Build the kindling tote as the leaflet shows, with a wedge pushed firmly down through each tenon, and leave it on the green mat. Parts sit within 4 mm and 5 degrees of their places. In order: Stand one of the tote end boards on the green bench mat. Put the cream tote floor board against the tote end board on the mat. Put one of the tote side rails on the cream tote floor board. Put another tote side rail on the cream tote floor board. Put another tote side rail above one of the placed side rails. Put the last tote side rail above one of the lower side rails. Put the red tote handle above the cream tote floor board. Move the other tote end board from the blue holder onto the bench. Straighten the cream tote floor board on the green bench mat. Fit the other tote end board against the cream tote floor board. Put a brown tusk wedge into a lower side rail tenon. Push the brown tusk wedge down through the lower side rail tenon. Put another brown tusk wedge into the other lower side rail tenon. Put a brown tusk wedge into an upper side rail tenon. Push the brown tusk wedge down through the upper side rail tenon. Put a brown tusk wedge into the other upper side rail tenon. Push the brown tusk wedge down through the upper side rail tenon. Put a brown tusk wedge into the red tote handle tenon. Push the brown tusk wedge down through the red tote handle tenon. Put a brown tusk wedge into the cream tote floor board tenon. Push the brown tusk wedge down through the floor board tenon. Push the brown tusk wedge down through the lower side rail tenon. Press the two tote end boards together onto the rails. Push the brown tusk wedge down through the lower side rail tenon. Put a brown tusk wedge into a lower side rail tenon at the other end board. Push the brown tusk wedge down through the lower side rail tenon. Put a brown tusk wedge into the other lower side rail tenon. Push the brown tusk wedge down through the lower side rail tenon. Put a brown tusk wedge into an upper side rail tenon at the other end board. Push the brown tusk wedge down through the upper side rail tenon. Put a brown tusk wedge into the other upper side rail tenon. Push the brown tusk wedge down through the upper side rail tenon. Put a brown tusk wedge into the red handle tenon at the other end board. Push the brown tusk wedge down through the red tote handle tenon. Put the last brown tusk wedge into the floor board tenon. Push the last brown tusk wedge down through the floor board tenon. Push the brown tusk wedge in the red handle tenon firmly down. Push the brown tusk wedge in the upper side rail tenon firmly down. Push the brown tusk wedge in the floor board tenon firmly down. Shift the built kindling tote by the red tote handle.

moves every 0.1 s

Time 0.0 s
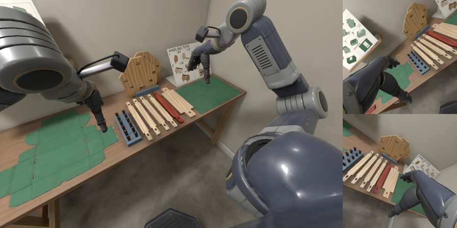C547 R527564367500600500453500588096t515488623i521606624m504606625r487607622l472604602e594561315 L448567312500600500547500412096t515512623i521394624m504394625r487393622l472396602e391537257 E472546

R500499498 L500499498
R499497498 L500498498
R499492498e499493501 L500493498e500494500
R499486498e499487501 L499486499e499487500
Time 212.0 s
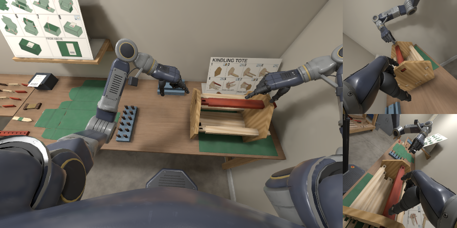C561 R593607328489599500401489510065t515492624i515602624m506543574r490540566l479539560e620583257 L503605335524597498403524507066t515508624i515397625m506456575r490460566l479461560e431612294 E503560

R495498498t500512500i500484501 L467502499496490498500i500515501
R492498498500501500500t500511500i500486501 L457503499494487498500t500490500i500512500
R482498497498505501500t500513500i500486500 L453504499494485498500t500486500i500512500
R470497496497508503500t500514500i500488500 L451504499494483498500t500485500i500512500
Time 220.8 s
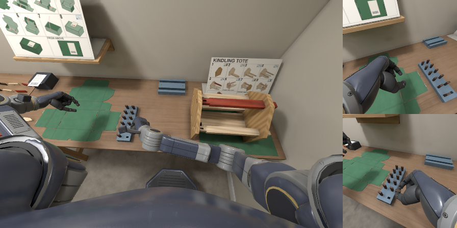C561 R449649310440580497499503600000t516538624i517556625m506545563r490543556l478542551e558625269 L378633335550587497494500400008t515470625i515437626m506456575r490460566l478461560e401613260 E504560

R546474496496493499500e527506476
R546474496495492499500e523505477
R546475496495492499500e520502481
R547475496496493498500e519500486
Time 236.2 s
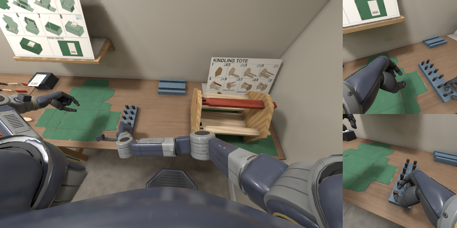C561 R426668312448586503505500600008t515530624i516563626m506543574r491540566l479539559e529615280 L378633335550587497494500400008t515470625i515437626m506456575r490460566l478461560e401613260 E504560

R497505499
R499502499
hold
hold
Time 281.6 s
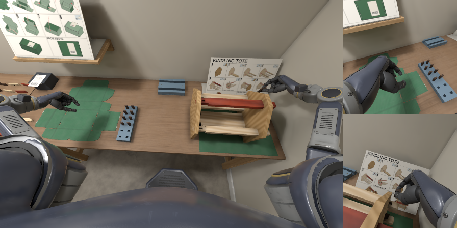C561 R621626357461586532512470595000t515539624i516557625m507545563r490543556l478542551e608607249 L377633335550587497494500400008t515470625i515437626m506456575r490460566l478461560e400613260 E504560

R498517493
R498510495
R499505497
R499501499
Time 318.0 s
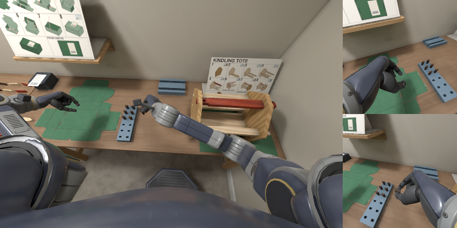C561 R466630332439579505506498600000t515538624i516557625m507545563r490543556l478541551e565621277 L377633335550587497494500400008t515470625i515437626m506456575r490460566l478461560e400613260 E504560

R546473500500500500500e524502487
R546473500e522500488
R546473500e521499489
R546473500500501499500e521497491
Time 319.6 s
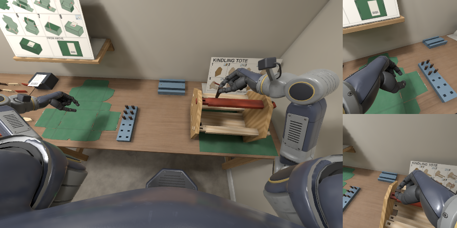C561 R551592329443581510515499599000t515539624i516557625m507545563r490543556l478541551e599614255 L377633335550587497494500400008t515470625i515437626m506456575r490460566l478461560e400613260 E504560

R553495493499505499500e511495482
R553496492499505498500e510495484
R552497491499504498500e509494485
R552499491498505498500e509493486
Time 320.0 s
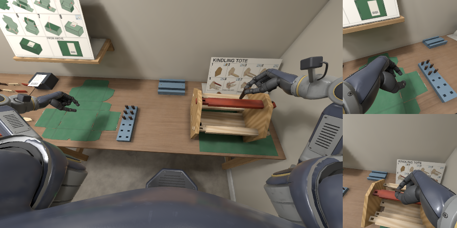C561 R574591326445583513522500597000t515539624i516557625m507545563r490543556l478541551e603611247 L377633335550587497494500400008t515470625i515437626m506456575r490460566l478461560e400613260 E504560

R552500491498506498500
R552502490497506499500
R551504490497505499500
R550507491498505498500
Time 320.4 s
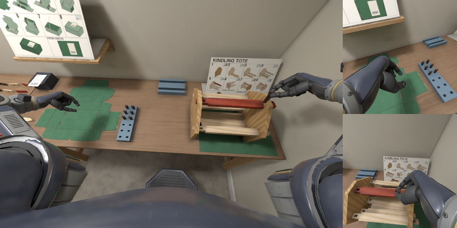C561 R598592322448584514531503595000t515539624i516557625m507545563r490543556l478541551e606609242 L377633335550587497494500400008t515470625i515437626m506456575r490460566l478461560e400613260 E504560

R550512492498506499500e505495488
R548518493498507499500
R544524495499506499500
R538532498500506500500
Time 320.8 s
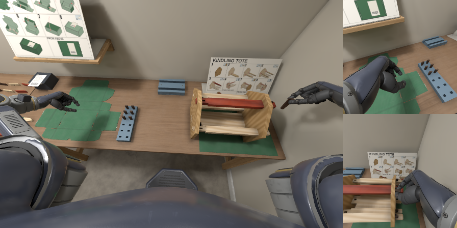C561 R617598320450585516538505592000t515539624i516557625m507545563r490543556l478541551e607608238 L377633335550587497494500400008t515470625i515437626m506456575r490460566l478461560e400613260 E504560

R532538501501505500500
R523544504502504501500
R515548505503503501500e482516497
R507550507504502501500e480516497
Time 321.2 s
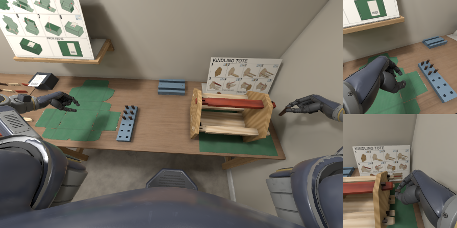C561 R629616321449584521544504590000t515539624i516557625m507545563r490543556l478541551e600614237 L377633335550587497494500400008t515470625i515437626m506456575r490460566l478461560e400613260 E504560

R502550508505500502500e480516500
R496547509506498502500e481514503
R492542509507496501500e484511504
R490535508507494501500
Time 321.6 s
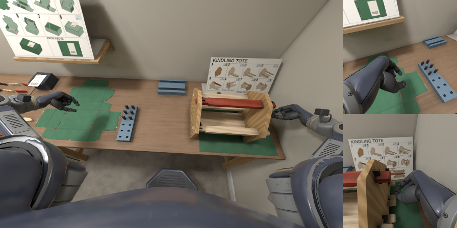C561 R629638326446580527542498591000t515539624i516557625m507545563r490543556l478541551e592620238 L377633335550587497494500400008t515470625i515437626m506456575r490460566l478461560e400613260 E504560

R489528506508492501500
R488522504510490500500
R487519502511489499500
R487514501511489499500
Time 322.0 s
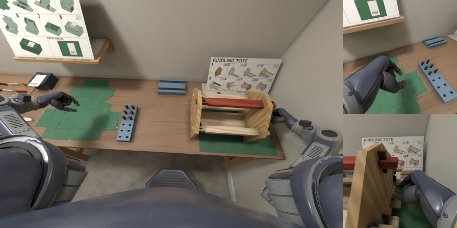C561 R624650329442576529530486595000t515539624i516557625m507545563r490543556l478541551e589622240 L377633335550587497494500400008t515470625i515437626m506456575r490460566l478461560e400613260 E504560

R488510500511490498500
R491505499508492498500
R494502499505494499500
hold
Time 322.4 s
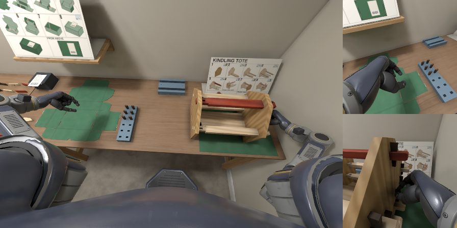C561 R619654329439573531515472595000t515539624i516557625m507545563r490543556l478541551e589622241 L377633335550587497494500400008t515470625i515437626m506456575r490460566l478461560e400613260 E504560

hold
R500500498
R500500498501500500500
hold
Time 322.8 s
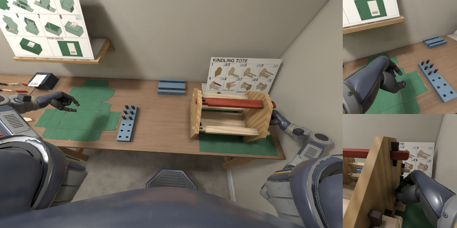C561 R619654329439573531514471595000t515539624i516557625m507545563r490543556l478541551e589622241 L377633335550587497494500400008t515470625i515437626m506456575r490460566l478461560e400613260 E504560

R500499499500500500500
hold
R500501499
R498505499
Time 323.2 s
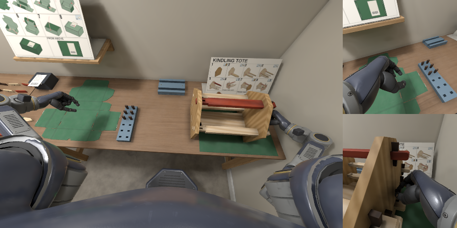C561 R619654329439573532514471595000t515539624i516557625m507545563r490543556l478541551e589622241 L377633335550587497494500400008t515470625i515437626m506456575r490460566l478461560e400613260 E504560

R495508500500499501500
R496508500
R499505499
R500503497t503509497i501490497
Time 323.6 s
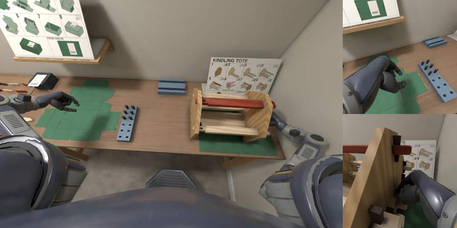C561 R618657329438572531514471595000t515539624i516557625m507545563r490543556l478541551e588622242 L377633335550587497494500400008t515470625i515437626m506456575r490460566l478461560e400613260 E504560

R500501495
R500500494
R500500495
R500501497
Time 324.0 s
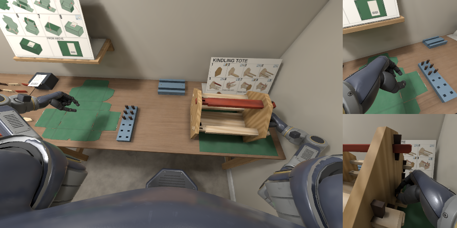C561 R618658328438572531514471595000t516538624i516557625m507545563r490543556l478541551e588623241 L377633335550587497494500400008t515470625i515437626m506456575r490460566l478461560e400613260 E504560

R500501499499500499500
R500501504493500499500
R500501508487501500500
R501501510485501500500
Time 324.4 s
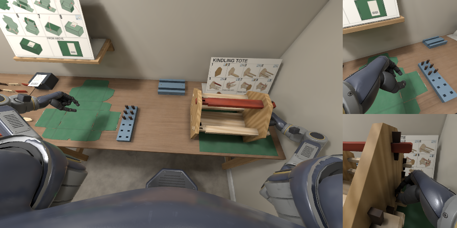C561 R618658329439575526514478597000t515538624i516556625m507545563r490543556l478541551e590622242 L377633335550587497494500400008t515470625i515437626m506456575r490460566l478461560e400613260 E504560

R501503510486500499500e516490507
R501505507489500500500
R501506503493500502500
R500506501497500502500
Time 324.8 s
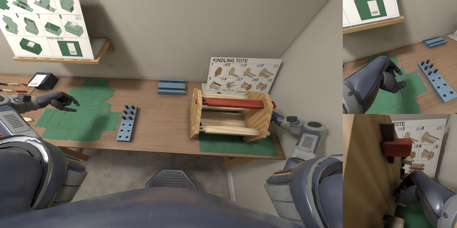C561 R618661332438578510514498599000t516538624i516556625m507545563r490543556l478541551e595618245 L377633335550587497494500400008t515470625i515437626m506456575r490460566l478461560e400613260 E504560

R500506500
R500504499
hold
hold
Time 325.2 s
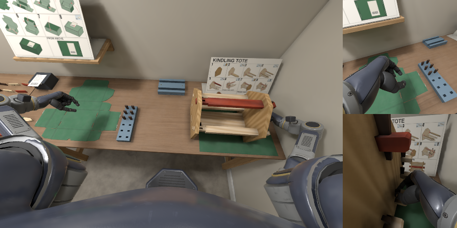C561 R618663332437577510514498599000t516538624i516556625m507545563r490543556l478541551e595618246 L377633335550587497494500400008t515470625i515437626m506456575r490460566l478461560e400613260 E504560

R500500499500500501500
hold
hold
hold
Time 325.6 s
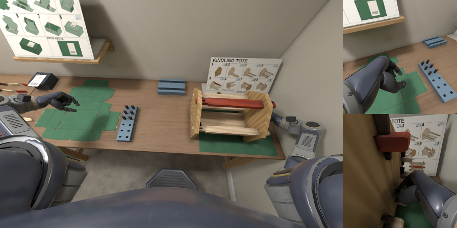C561 R618663332437577510514499599000t516538624i516556625m507545563r490543556l478541551e596617246 L377633335550587497494500400008t515470625i515437626m506456575r490460566l478461560e400613260 E504560

hold
hold
hold
hold
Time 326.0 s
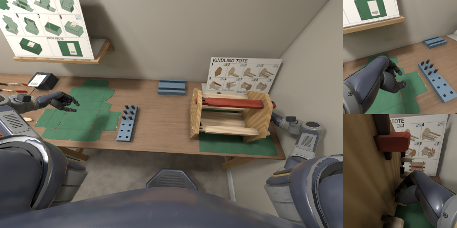C561 R618663332437577510514499599000t516538624i516556625m507545563r490543556l478541551e596617246 L377633335550587497494500400008t515470625i515437626m506456575r490460566l478461560e400613260 E504560

hold
hold
hold
Rt501507498i501493498
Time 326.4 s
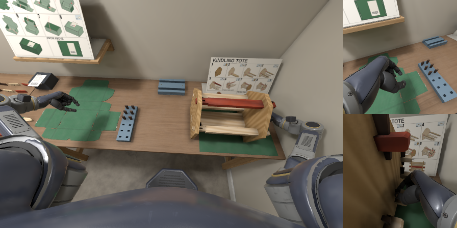C561 R618663332437577510514499599000t516538624i516556625m507545563r490543556l478541551e596617246 L377633335550587497494500400008t515470625i515437626m506456575r490460566l478461560e400613260 E504560

Rt500502499i500498499
Rt500499500i500501500
Rt501498500i500502500
R500499499t501497500i500503500
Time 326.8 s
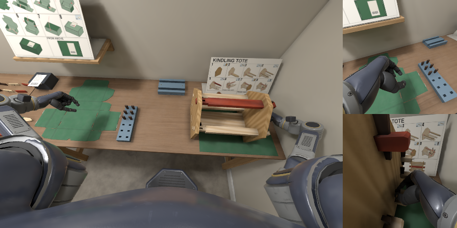C561 R618663332437577510514499599000t515537624i516558625m507545563r490543556l478541551e596617246 L377633335550587497494500400008t515470625i515437626m506456575r490460566l478461560e400613260 E504560

Rt500496500i499503500
hold
Rt501497500i500501500
Rt501499500
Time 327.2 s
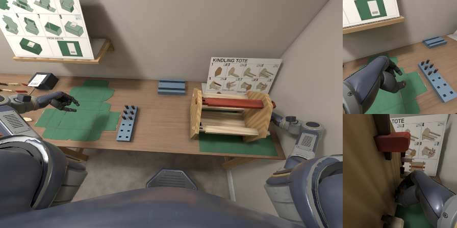C561 R618663332437577510514499599005t515533624i516561625m507545563r490543556l478541551e596617246 L377633335550587497494500400008t515470625i515437626m506456575r490460566l478461560e400613260 E504560

hold
R500499499501500500500
R500496498502499499500
R500491497504498497500
R499486495507497495500m500500501r500499501l500500501
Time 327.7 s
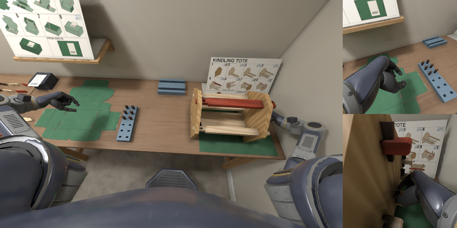C561 R618661332438578511512495599005t516533624i516561625m507545563r490543556l478541551e595618245 L377633335550587497494500400008t515470625i515437626m506456575r490460566l478461560e400613260 E504560

R499484492508496495500t499499500i499501500m500498504r500498504l500499503
R499490490505496497500m500499507r500499503l501497504
R500499491502498499500m500499505r500498506l501498505
R500507494r500499504l500499503
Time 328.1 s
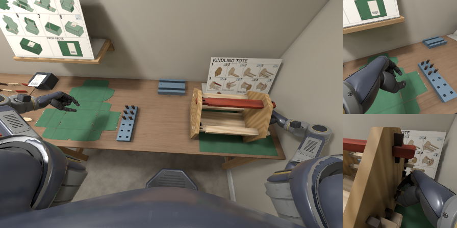C561 R618658329442580515507487599006t515532624i515562625m507543569r490541561l479539556e593620243 L377633335550587497494500400008t515470625i515437626m506456575r490460566l478461560e400613260 E504560

R500510497m499500502r500500504l500500502
R500510499r500500502l501500502
R500509499m500500502r500500502l501500502
R500507499m500500502r500500502
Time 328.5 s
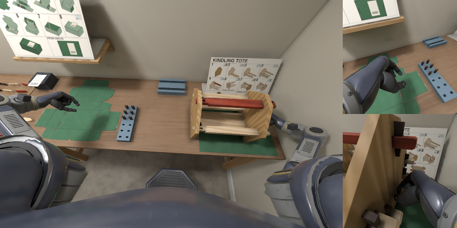C561 R618661328442580515507486599006t515532624i515561625m506543571r490541564l479539558e593620243 L377633335550587497494500400008t515470625i515437626m506456575r490460566l478461560e400613260 E504560

R500507499i500501500m500500502r500500502l500500502
Rm500500502
Rm500500502r500499501
Ri499502501
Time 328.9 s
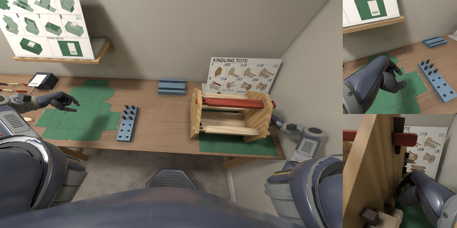C561 R618662329442580515507486599005t515532624i516561625m506543573r490541566l479539560e593620244 L377633335550587497494500400008t515470625i515437626m506456575r490460566l478461560e400613260 E504560

Rm500501501
Ri499502501
hold
hold
hold
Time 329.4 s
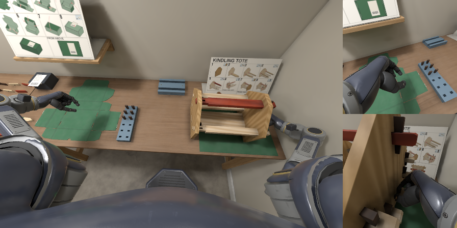C561 R618663328442580515507486599006t515532624i515562626m506544574r490540566l479539560e593620244 L377633335550587497494500400008t515470625i515437626m506456575r490460566l478461560e400613260 E504560

hold
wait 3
Ri499501500
hold
hold
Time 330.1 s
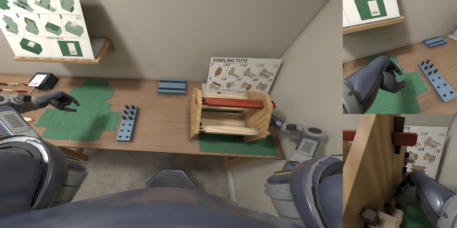C561 R618663328442580515507486599006t515532624i515562626m506544574r490540566l479539560e593620244 L377633335550587497494500400008t515470625i515437626m506456575r490460566l478461560e400613260 E504560

hold
hold
hold
hold
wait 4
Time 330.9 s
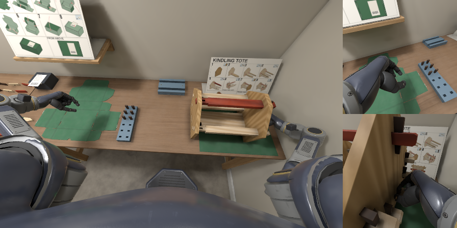C561 R618663329442580515507486599006t515532624i515562626m506544574r490540566l479539560e593620244 L377633335550587497494500400008t515470625i515437626m506456575r490460566l478461560e400613260 E504560

Ri499501500
hold
hold
hold
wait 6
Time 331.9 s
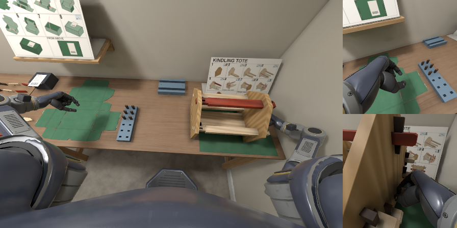C561 R618663328442580515507486599006t515532624i515562625m506544574r490540566l479539560e593620244 L377633335550587497494500400008t515470625i515437626m506456575r490460566l478461560e400613260 E504560

hold
hold
hold
hold
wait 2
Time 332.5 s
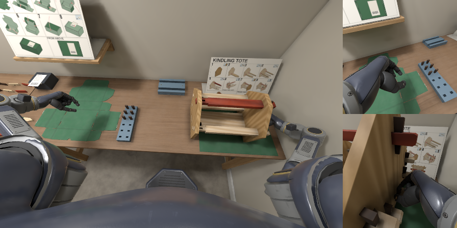C561 R618663328442580515507486599006t515532624i515562625m506544574r490540566l479539560e593620244 L377633335550587497494500400008t515470625i515437626m506456575r490460566l478461560e400613260 E504560

hold
hold
hold
hold
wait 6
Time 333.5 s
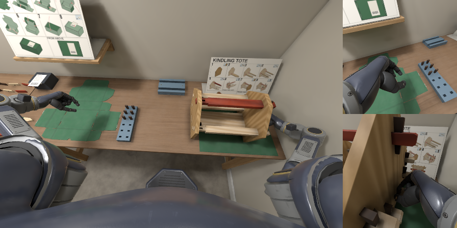C561 R618663328442580515507486599006t515532624i515562625m506544574r490540566l479539560e593620244 L377633335550587497494500400008t515470625i515437626m506456575r490460566l478461560e400613260 E504560

hold
hold
hold
hold
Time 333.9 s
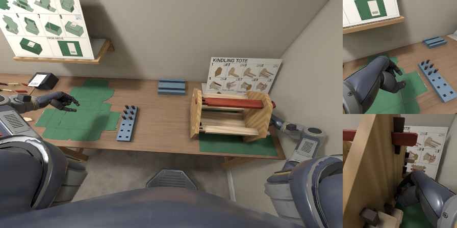C561 R618663328442580515507486599006t515532624i515562625m506544574r490540566l479539560e593620244 L377633335550587497494500400008t515470625i515437626m506456575r490460566l478461560e400613260 E504560

hold
hold
hold
hold
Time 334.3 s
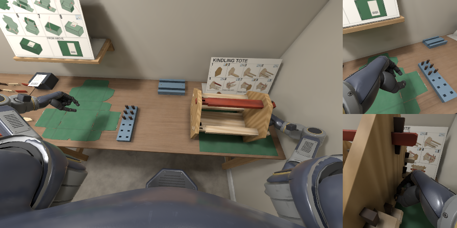C561 R618663328442580515507486599006t515532624i515562625m506544574r490540566l479539560e593620244 L377633335550587497494500400008t515470625i515437626m506456575r490460566l478461560e400613260 E504560

hold
hold
hold
hold
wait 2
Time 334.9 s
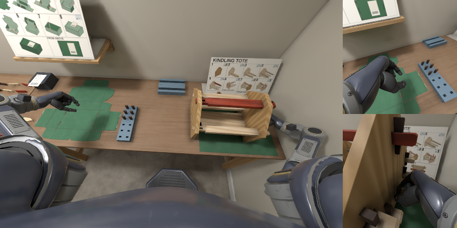C561 R618663328442580515507486599006t515532624i515562625m506544574r490540566l479539560e593620244 L377633335550587497494500400008t515470625i515437626m506456575r490460566l478461560e400613260 E504560

hold
hold
hold
hold
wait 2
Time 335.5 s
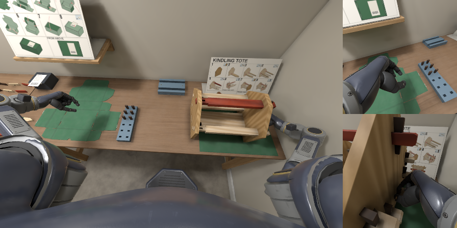C561 R618663328442580515507486599006t515532624i515562625m506544574r490540566l479539560e593620244 L377633335550587497494500400008t515470625i515437626m506456575r490460566l478461560e400613260 E504560

hold
hold
hold
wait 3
R501499499
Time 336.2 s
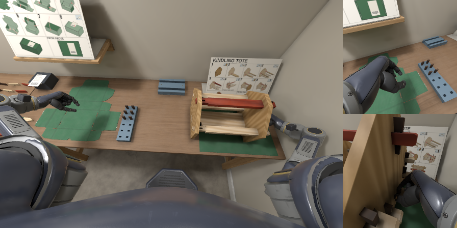C561 R618663328442580515507486599006t515532624i515562625m506544574r490540566l479539560e593620244 L377633335550587497494500400008t515470625i515437626m506456575r490460566l478461560e400613260 E504560

R501496499
R501490499499501499500
R501485498497502499500i500499500
R502482496493504500500e503498493
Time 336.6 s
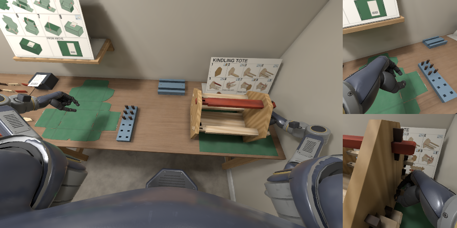C561 R618658328443581513509490599006t515532624i515563626m506544574r490540566l479539560e592620242 L377633335550587497494500400008t515470625i515437626m506456575r490460566l478461560e400613260 E504560

R504482493489506500500e506496493
R503483490486504499500
R501486488484501500500
R497489486485498501500
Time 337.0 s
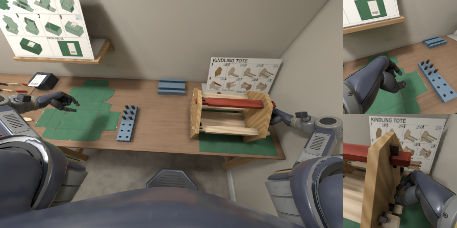C561 R619652324444583500514509599006t515532624i515562626m506544574r490540566l479539560e596618241 L377633335550587497494500400008t515470625i515437626m506456575r490460566l478461560e400613260 E504560

R494492486487496502500
R494495488491496502500
R495498491495497502500
R498499495498498502500
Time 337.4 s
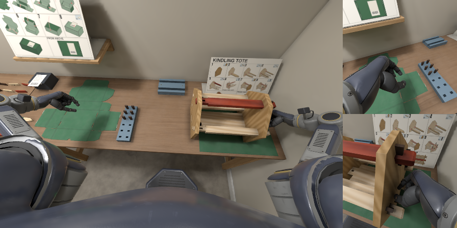C561 R617649318442580485509524597006t515532624i515562626m506544574r490540566l479539560e599615241 L377633335550587497494500400008t515470625i515437626m506456575r490460566l478461560e400613260 E504560

R500499498
hold
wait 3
R499500499
R499500500
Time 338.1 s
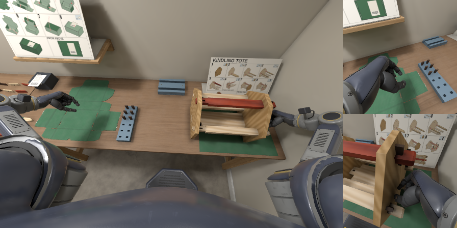C561 R617649318441579485508524597006t515532624i515562626m506544574r490540566l479539560e599615241 L377633335550587497494500400008t515470625i515437626m506456575r490460566l478461560e400613260 E504560

hold
hold
hold
R500501498
R501502498
